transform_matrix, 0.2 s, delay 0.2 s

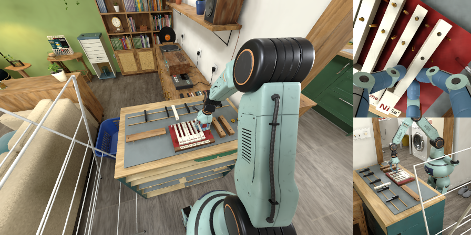R 455 -77 57, 2 9 -100, 1 -100 -9, 13, tips 0 -17 147, 10 8 145, -10 8 146. Base. Head -14 49. Camera 44 191 687, 64 -16 -75, -25 -97 0
matrix: 1.000 0.009 0.022 0.455 0.007 -0.996 0.086 -0.077 0.022 -0.086 -0.996 0.057; gripper: 0.013; thumb: 0.000 -0.017 0.147; index: 0.010 0.008 0.145; middle: -0.010 0.008 0.146
base: 0.000 0.000 0.000
head: -0.250 0.851

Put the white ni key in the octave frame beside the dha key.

matrix: 1.000 0.009 0.020 0.455 0.007 -0.996 0.087 -0.077 0.021 -0.086 -0.996 0.058; gripper: 0.021; thumb: 0.000 -0.021 0.147; index: 0.014 0.010 0.146; middle: -0.014 0.010 0.146
